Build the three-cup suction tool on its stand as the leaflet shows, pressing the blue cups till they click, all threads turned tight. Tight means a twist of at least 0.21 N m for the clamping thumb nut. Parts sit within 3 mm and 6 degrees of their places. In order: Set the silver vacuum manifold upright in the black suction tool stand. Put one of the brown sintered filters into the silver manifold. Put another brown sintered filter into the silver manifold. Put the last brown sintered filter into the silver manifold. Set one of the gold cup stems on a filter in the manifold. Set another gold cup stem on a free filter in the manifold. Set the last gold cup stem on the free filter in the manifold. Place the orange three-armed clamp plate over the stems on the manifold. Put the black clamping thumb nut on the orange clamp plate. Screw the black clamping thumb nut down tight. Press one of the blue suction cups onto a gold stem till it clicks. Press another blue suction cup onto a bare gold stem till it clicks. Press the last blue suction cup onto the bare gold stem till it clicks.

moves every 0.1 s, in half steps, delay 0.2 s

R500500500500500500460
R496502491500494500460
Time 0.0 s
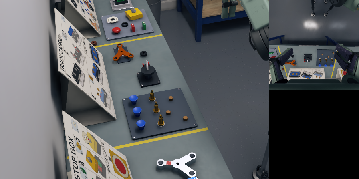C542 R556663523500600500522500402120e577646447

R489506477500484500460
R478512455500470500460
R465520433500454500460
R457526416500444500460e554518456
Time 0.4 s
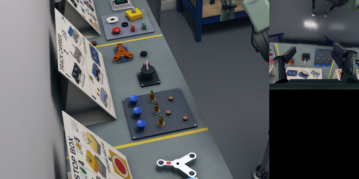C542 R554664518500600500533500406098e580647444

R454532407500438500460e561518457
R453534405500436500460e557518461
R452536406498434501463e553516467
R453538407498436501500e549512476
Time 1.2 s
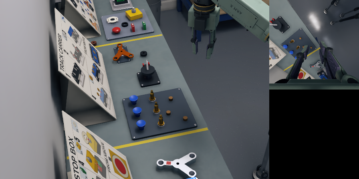C542 R534679479501600501596499471034e601654430

R454544411499436503500
R452546412498436501500
R453546414498436501500e504500498
R453548414498436501500
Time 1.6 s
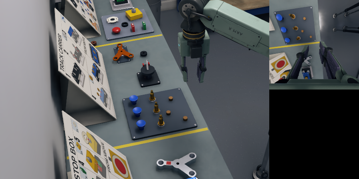C542 R524689459501600501598499519034e604657428

R454550411497434504500
R454552416497436504500e475538485
R455554417498436501500e472544485
R455562417498436501500
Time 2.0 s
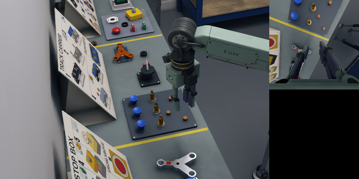C542 R515700440500600500578500563034e601660427

R456564419498434501500
R460566428498438501500
R462570436499440503500
R473562453499450503500
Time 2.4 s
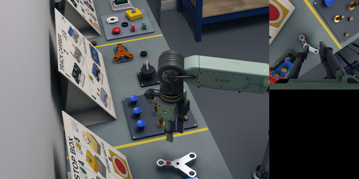C542 R506713423501600501540499592034e595667425

R484546477498466501500
R492528493496482502500
R496512500
hold
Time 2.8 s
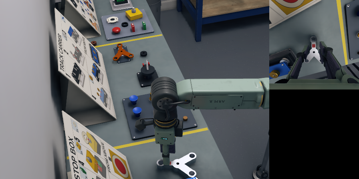C542 R502724416500600500514500599034e592671424

R500498500500500500500
hold
R500500500500500500497
R501510502
R502526504500498500500
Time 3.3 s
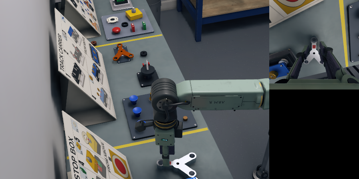C542 R502724416500600500513500599033e592671424

R502534504
R501534502
R500522500
R500510500
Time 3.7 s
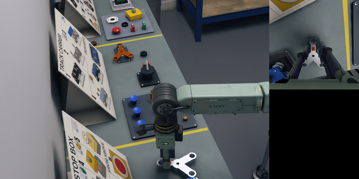C542 R503730416500600500512500599031e593674423

hold
R500500500500500500469
hold
hold
hold
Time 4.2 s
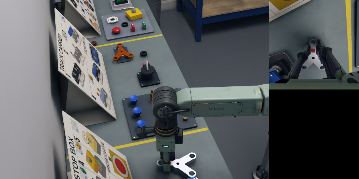C542 R503732416500600500512500599029e593675423

hold
hold
hold
hold
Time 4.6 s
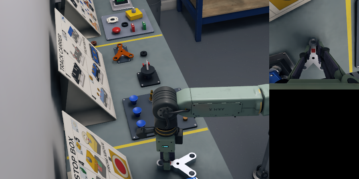C542 R503732416500600500512500599020e593675423

hold
hold
R500480500500504500500
R499458503500508500500
R498430514500518500500
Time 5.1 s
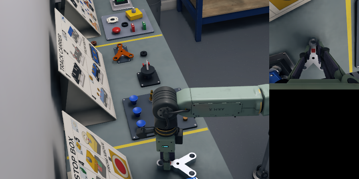C542 R503732416500600500513500599020e593674423

R494412529500526500500
R492410548500530500500
R490416567499530498500
R488430579499530498500
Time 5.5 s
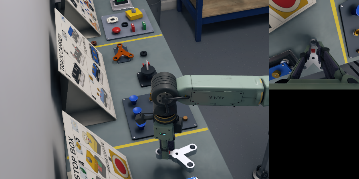C542 R502716421499600500528500596020e591667426

R485440588500532500500
R484450595502532499500
R484458599501530497500
R483466606500532500500
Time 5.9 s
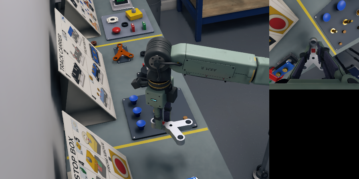C542 R499701438499600500549501587020e586661431

R484474604500530500500
R483480606502532499500
R484486604500530500500
R483490606500530500500
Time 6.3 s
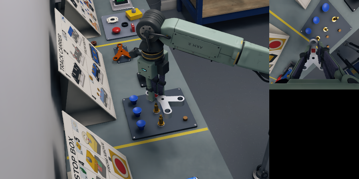C542 R495694461500600500568500573020e578657438

R484492608500532500500
R481500607500532500500
R481504607500530500500
R483512606500530500500
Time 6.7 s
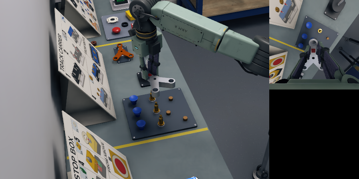C542 R492693484500600500584500555020e567656446

R484518604500532500500
R486530598500530500500
R487538582500526500500
R492538553503520501500
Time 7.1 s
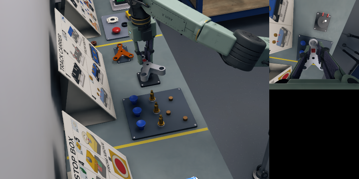C542 R488696507500600500594500534020e556659456

R495532527503514501500
R499518507
hold
hold
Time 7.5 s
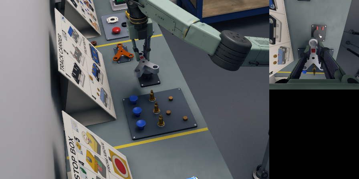C542 R486704517500600501598500521020e552662458

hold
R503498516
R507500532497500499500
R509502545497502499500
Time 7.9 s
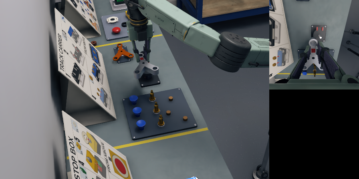C542 R486704518500600501598500521020e552662459

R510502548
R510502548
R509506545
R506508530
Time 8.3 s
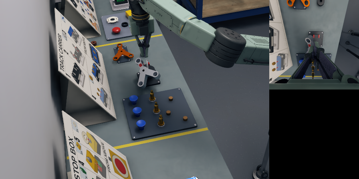C542 R488705528500600500598500521000e549661464

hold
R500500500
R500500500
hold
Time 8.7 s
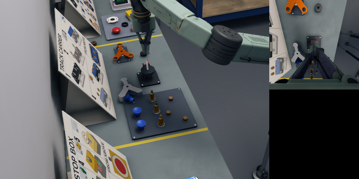C542 R489706532500600500598500520000e548661466

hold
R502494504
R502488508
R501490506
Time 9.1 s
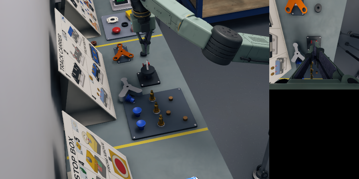C542 R489705533500600500598500520000e548661466

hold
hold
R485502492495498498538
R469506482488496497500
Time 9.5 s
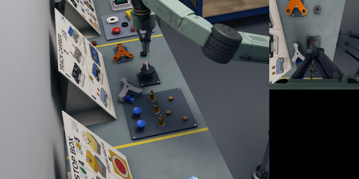C542 R489704533500600500598500520000e548661467

R452516470479494494500
R439526461472492493500
R433536459470492493500
R437546462468492493500
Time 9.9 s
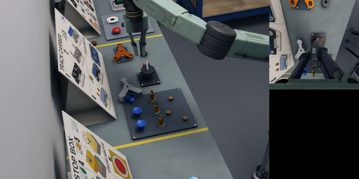C542 R480707527505599486597499525021e543662476

R447558468469492495500
R459562475471492496500
R476554483477494498500
R490538494484498499500
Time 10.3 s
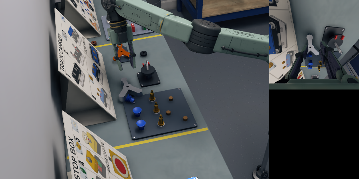C542 R468719520512593466595499531038e536669491

R497518499
R500506500496500502500
R500502500
hold
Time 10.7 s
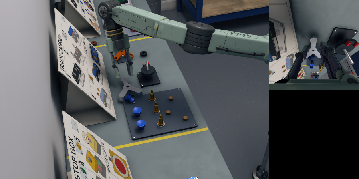C542 R467724520513590459595501532038e534672494

R499502498
R502510495
R504522489
R504528489502498499500
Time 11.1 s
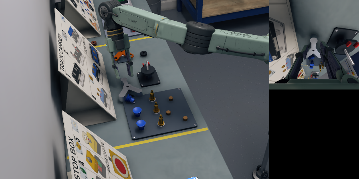C542 R467725519512590458595502532038e534672493

R503526488
R504522489500500500500
R505518491
R502512495
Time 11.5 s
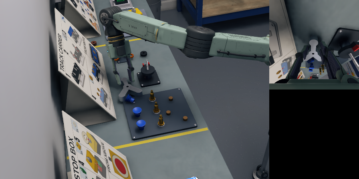C542 R468730517513590459595501533038e534674490

hold
hold
R500500500500500500462
hold
hold
